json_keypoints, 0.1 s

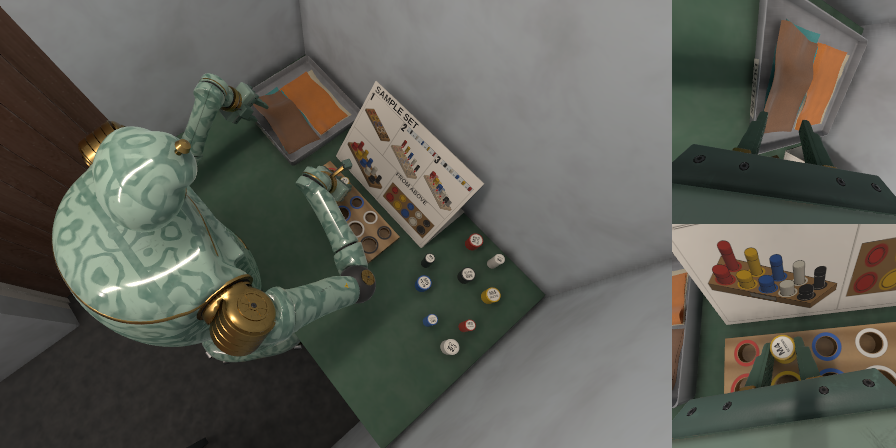R 506 -24 65, 56 4 -83, 8 -100 1, 29. L 445 313 139, 52 -3 -85, 85 -8 52, 45. Base. Camera 149 -416 1164, 21 26 -94, 76 -66 -1
{"right": {"points": [438.8, -28.5, 164.1, 504.4, 0.5, 64.9, 508.4, -48.2, 65.3]}, "left": {"points": [383.2, 317.2, 242.0, 472.9, 310.9, 156.3, 417.8, 315.8, 122.6]}, "base": [0.0, 0.0, 0.000]}

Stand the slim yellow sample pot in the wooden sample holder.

{"right": {"points": [437.8, -29.0, 159.8, 503.5, -1.2, 60.6, 507.4, -47.5, 61.0]}, "left": {"points": [383.1, 316.9, 242.1, 472.9, 310.6, 156.4, 417.7, 315.5, 122.7]}, "base": [-0.1, 0.0, 0.000]}
